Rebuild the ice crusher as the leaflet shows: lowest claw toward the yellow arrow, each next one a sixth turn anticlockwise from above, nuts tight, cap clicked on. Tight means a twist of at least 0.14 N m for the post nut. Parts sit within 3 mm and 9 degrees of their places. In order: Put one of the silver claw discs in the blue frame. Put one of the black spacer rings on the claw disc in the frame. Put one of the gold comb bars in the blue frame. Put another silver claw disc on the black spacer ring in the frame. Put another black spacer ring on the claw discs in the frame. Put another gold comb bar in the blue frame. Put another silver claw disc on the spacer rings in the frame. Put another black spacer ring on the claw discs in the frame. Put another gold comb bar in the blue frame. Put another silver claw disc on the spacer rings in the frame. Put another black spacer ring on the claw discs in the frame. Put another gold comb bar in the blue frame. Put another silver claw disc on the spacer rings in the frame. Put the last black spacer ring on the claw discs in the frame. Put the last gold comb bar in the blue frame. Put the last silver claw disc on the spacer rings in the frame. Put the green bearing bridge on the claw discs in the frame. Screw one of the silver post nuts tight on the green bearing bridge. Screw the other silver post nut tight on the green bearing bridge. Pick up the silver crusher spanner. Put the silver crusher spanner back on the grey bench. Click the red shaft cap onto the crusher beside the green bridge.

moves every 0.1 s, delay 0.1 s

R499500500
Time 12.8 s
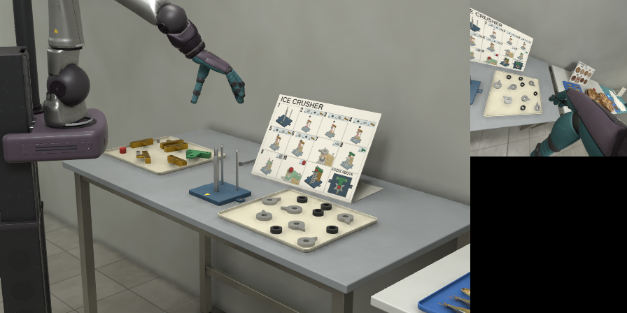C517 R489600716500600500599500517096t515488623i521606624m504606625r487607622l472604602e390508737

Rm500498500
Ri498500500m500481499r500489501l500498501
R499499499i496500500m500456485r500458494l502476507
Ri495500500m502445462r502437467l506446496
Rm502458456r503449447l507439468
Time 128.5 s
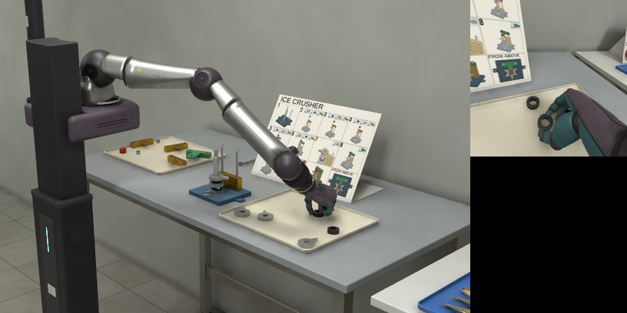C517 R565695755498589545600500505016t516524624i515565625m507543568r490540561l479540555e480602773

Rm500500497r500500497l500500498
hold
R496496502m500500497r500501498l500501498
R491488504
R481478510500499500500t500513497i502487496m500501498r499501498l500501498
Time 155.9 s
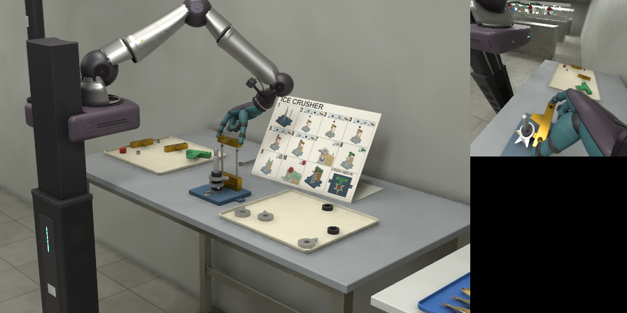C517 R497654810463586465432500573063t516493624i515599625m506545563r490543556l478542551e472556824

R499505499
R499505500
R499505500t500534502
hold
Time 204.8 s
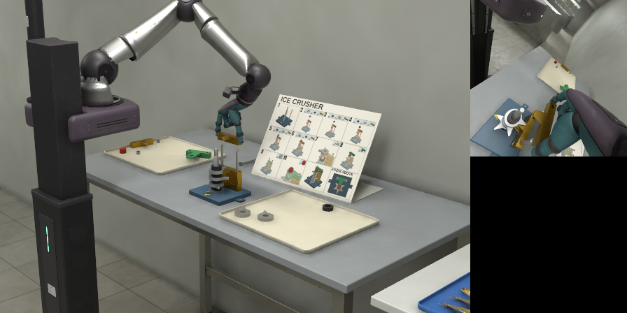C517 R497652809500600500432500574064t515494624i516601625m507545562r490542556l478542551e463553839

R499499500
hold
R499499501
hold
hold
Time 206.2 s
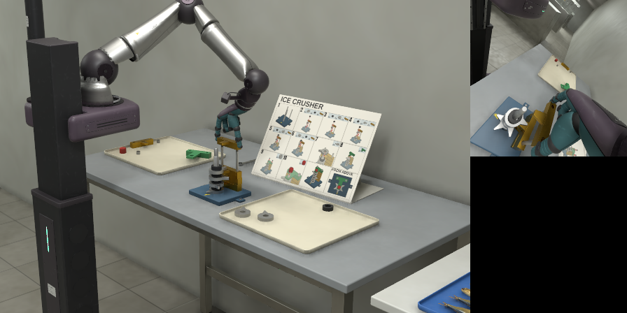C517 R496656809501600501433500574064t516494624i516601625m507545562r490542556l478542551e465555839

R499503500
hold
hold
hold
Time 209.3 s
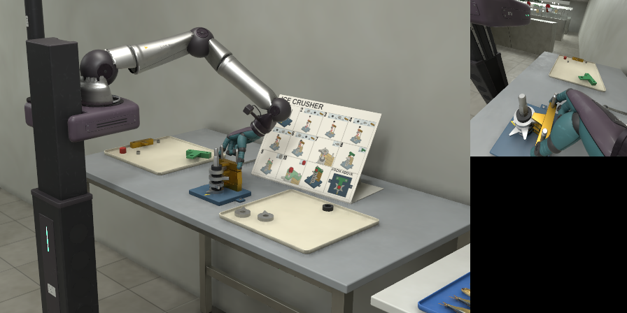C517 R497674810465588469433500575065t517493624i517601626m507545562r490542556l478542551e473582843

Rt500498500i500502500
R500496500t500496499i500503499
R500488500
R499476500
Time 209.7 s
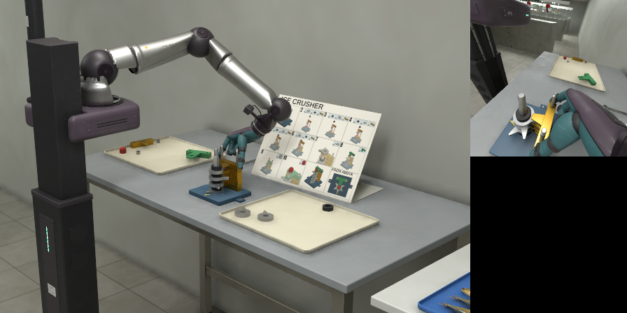C517 R497673810465588469433500575070t517489623i517603625m507545562r490542556l478542551e472581844

R499459499m500499503r500499502l500499501
R499445499t499499500i499502499m500499506r500499504l501497503
R499442499m500500507r500497505l500498505e488463500
R499450500t499500500m500500506r500499506l500499503e489462494
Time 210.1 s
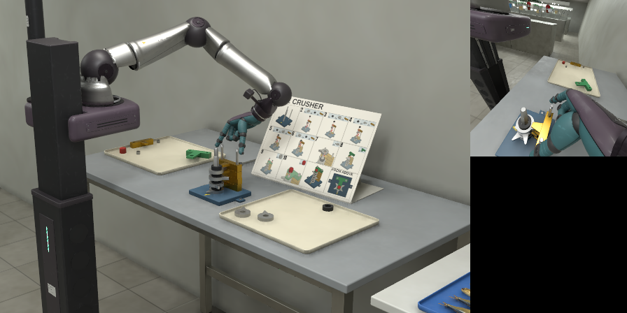C517 R497656810466589469433500574071t516487623i516602625m507544568r490541560l479539554e469570845

R498469500i499503499m500500506l500500502e494473492
R499486499r500501503l501500502
Rr500500502
Ri500502499r500500502l500500502
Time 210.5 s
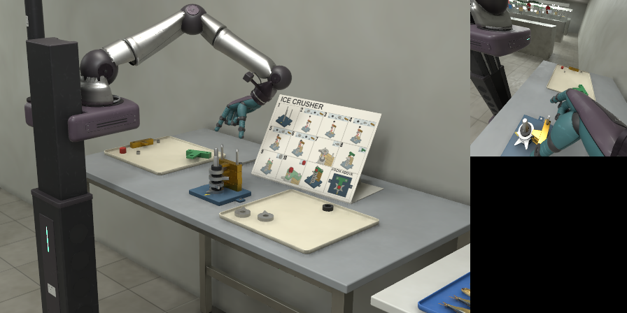C517 R497648810465588469433500575072t515488623i515605624m507544574r490540565l479539557e467563842

Rl500500502
R500500498500501500500t500505501i500495501r500500501l500500502
R503503490500505500500t500512502i500488501
R508507480500511500500t500513501i500489500
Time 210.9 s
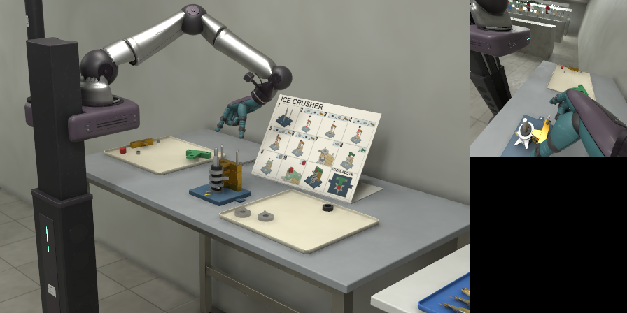C517 R497649809464588470435500576062t516493624i515597626m507544574r490540566l479539559e468564842

R514511466500520500500t500513500e523509461
R519515456500528500500t500510500i500492499e527510445
R521516451500534499500t499505500i499496500e526509436
R520516450500537499500t499505500i499495500e521507432
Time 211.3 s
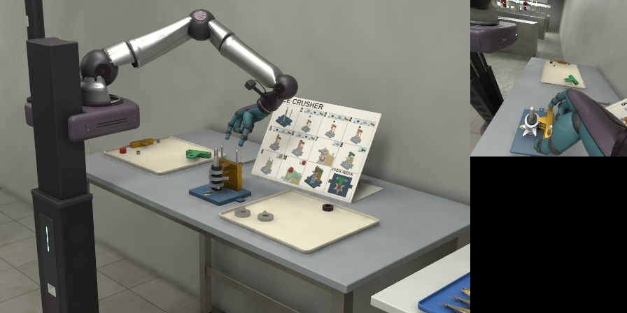C517 R504654794456588484465500594043t515507625i515585625m507544574r490540566l479539559e477567825

R519515453500538499500t500503500i500497500e515507435
R518515455500539499500t500512499i501488499m500500498r500500498l500500499
R517514457500538499500t500503500i500496500m500500501r499500500l501500500
R516514457500538499500t501514499i501487499m500500498r500500498l500500498
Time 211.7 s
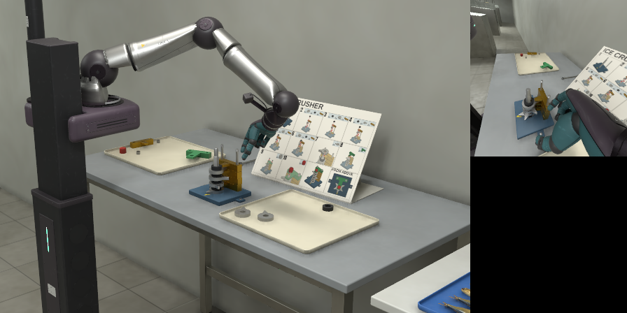C517 R510659780453588503507500600030t515515624i515577625m507544573r490540565l479539559e481571803

R515514458500538499500t500496500i500506500m500500502r500500501l500500501
R514514458500539499500l500500501
R514514458499539499500
R514514458499539499500
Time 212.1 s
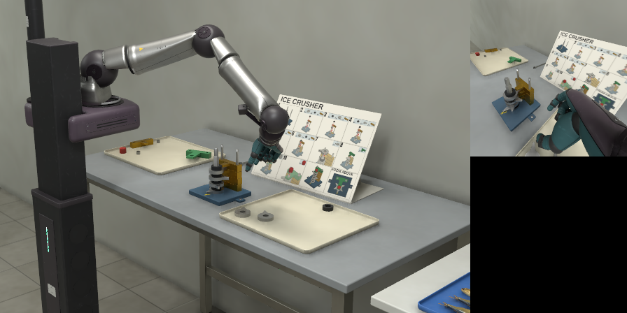C517 R516664766460588524552500586036t515512624i515582625m507544575r490540566l479539560e481574788

R514515458499538499500
R513518459499538499500
R510527467499538499500
R506536477499537499500
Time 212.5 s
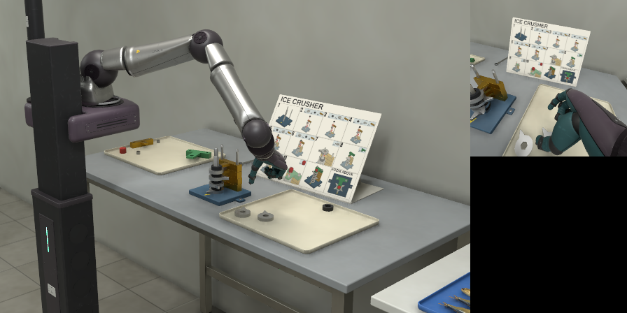C517 R522671752476589539585500553037t515511624i515583625m507544575r490540566l479539560e480576779

R501541488499532499500
R498539495499525499500
R497527500499515500500
R498513501
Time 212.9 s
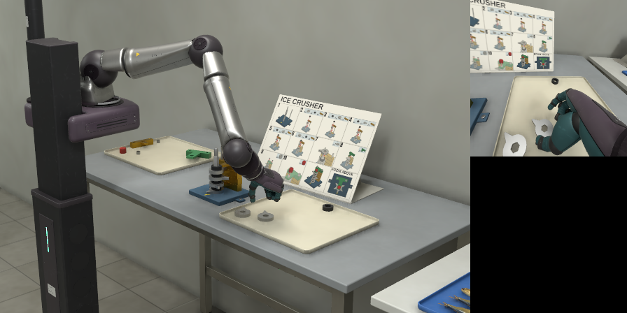C517 R523684749490589545598500522037t515511624i515583625m507544575r490540566l479539560e480580777

hold
hold
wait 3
R501508500500499499500
R502517499500499498500
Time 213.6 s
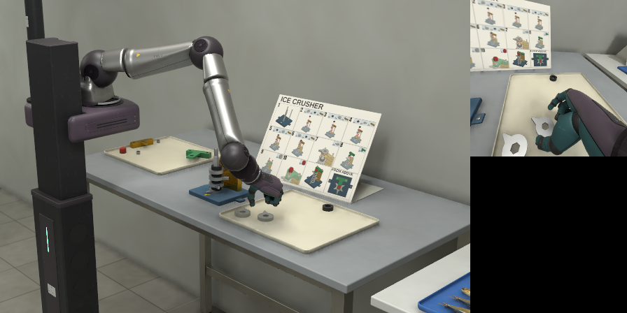C517 R523685749490589544598500521037t515511624i515583625m507544575r490540566l479539560e480581777

R502523499
R501522499
R500518500
R499512500
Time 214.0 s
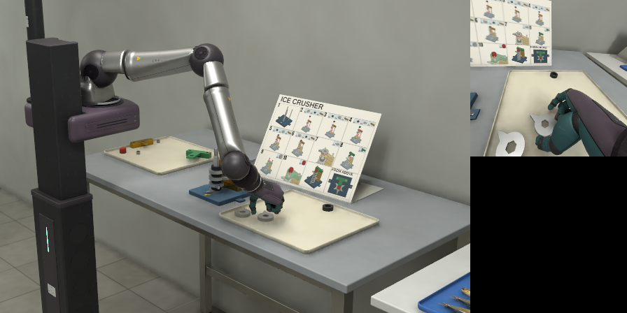C517 R524693749491589544598499522037t515511624i515583625m507544575r490540566l479539560e481587775

R499506500
hold
hold
hold
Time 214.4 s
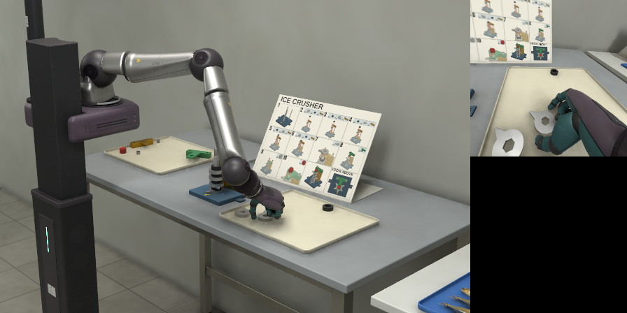C517 R524695749491589544598499521037t516511624i515583625m507544575r490540566l479539560e481589774

hold
Rt498500500
hold
hold
Rt497500500
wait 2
R498501501
Rt497500500
hold
Rt498502500i500497500
Rt499512500i500487500
hold
R499500501501499499500t499511500i500494500
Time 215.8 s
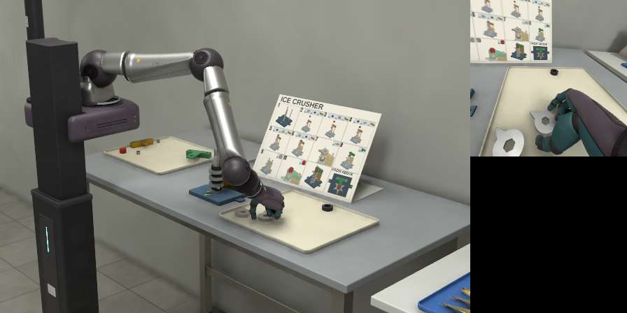C517 R524695749491589544598499521031t516514624i515576625m507544575r490540566l479539560e481588774

Rt499501500i500499500m500500499
Rt499506499i501494499m500500497r500500498l500500498
R499501501t500512498i502487498r500500497l501500497
Rt500514497i502486497m500500497
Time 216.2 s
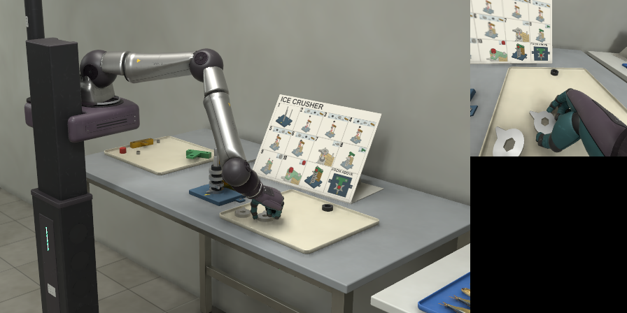C517 R524695749491589545598499522028t516516625i515574625m507544573r490540565l478539559e480589774

Rt500517497i502484497m500500497r500500497l501501497
Rt499517497m500500497r500500497
Ri501485497m500500497l500500498
Rm500500497r500500497l500500498
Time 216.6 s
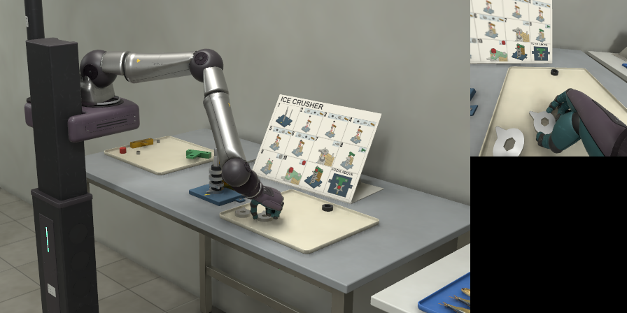C517 R524695749491589545598499522027t516516624i516572625m507544569r490540561l479540555e480589774

Rm500500497l500500498
hold
R499500501m500500497r500501498l500501498
R497494503
R495486507
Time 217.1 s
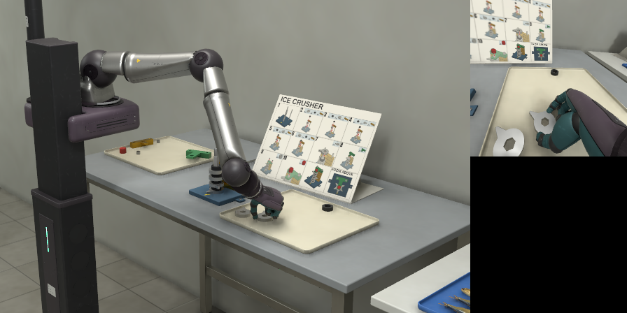C517 R524695749491589545598499522027t516516624i515572625m507544565r490541558l478541552e480589774

R488475516t501517497m500501498r500501499l500501499
R481466526500499500500
R473461535500497500500
R469458542500496500500r499501499
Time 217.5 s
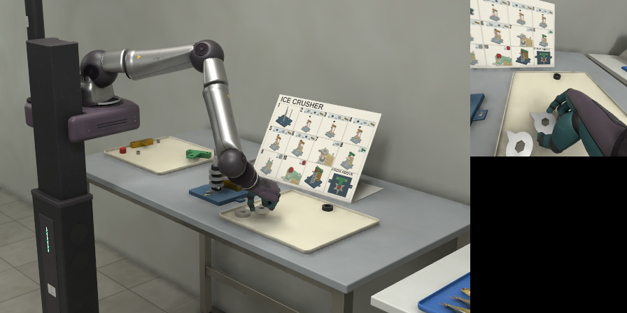C517 R520687755491589544597498522027t515517624i515573625m507545563r490542557l478542551e481577781

R466457545500495501500
R465456546500495501500
R465457545500495501500
R465457545500495501500
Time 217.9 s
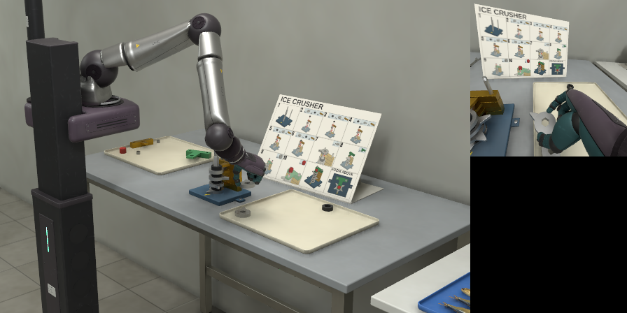C517 R507670773488589543596499528027t515517624i515573625m507545562r490542556l478542551e476559794

R465457546500495501500
R465457546500494501500
R465458546501495501500
R465460544501495501500
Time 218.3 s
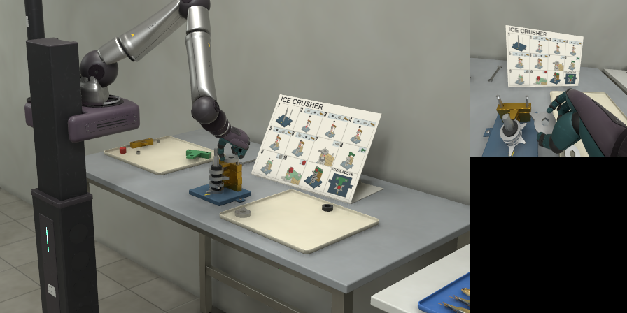C517 R496657787485590542594500533027t515517624i515573625m507545562r490542556l478542551e466541807

R471477536501496501500t503517497r500501499
R481500524500496500500
R490513512
R497511504
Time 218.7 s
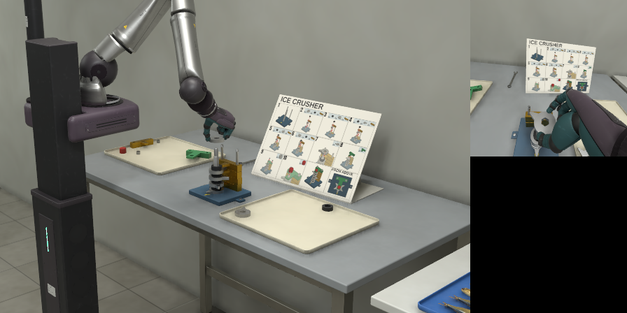C517 R487651799483589541593500538027t516517624i515573625m507545562r490543556l478542551e459535812

R499504500
hold
hold
R501502499503498501500
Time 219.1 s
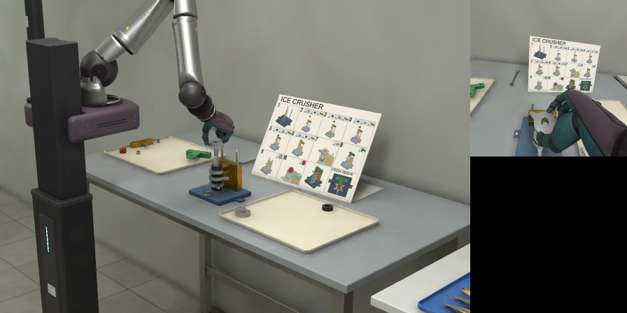C517 R487653799483589541592500538027t516517624i515573625m507545562r490543556l478542551e460536812

R503505498506496502500
R502509498
R501510499
R499512500
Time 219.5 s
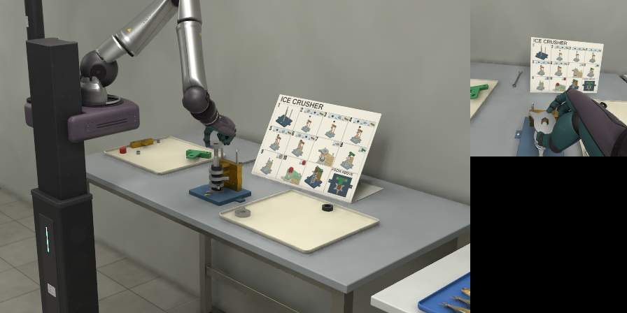C517 R488656799480587545591500542027t516517624i515573625m507545562r490543556l478542551e464540809

R499514500
R499515499
R499515499
R499513500
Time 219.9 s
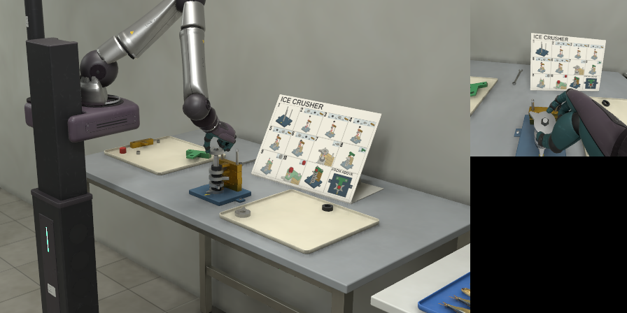C517 R488661799480587545591500542027t516517624i515573625m507545562r490543556l478542551e468545808

R498512500
Rt500517497
hold
hold
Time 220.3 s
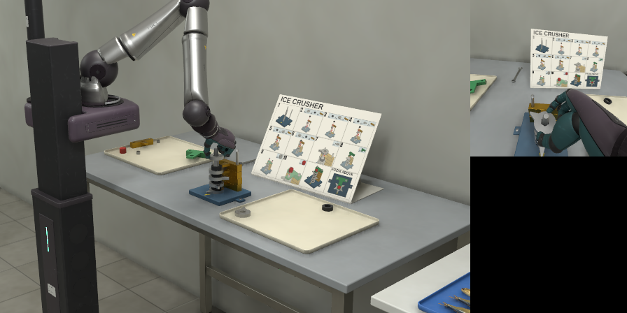C517 R488664799480587545591500542027t516517624i515573625m507545562r490543556l478542551e470547807

hold
R499507500
R499514500
R499517499
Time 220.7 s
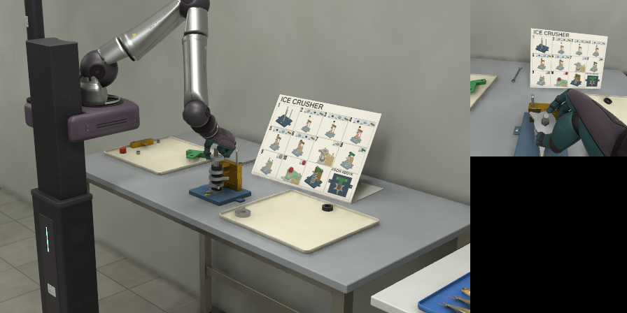C517 R488666799480587545591500542027t515517624i515573625m507545562r490543556l478542551e471549807

R499513499
R499507499
hold
hold
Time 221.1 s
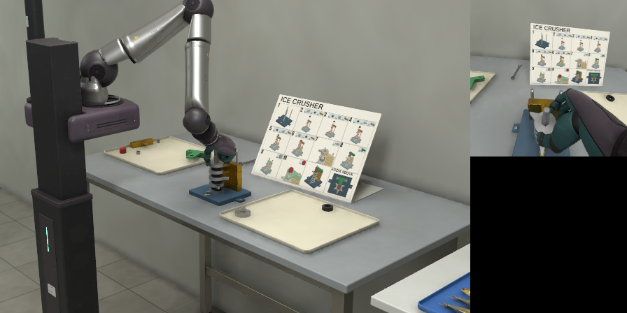C517 R488670799480587545591499542027t515517624i515573625m507545562r490543556l478542551e473552806

hold
Rt501508499i501492498
Rt500499500i500499500
R499498500t500498500i500502500
R499496500t500496500i500504500
R499489500t500493500i500509500m500499503r500499502l500499501
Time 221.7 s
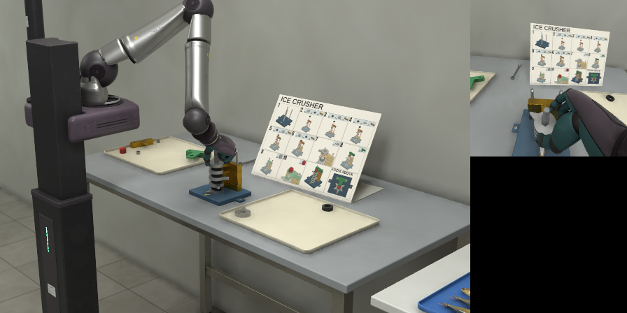C517 R488670799480587545591499542030t515514624i515575625m507545562r490543556l478542551e473552806

R499480500t500494500i500508500m500498507r501497503l500500503
R499463499500501499500t500498500m500499509r500499505l500499503
R503453497499503498500t500501500r500499503l501498506
R519462492497509493500m499500505r500501505
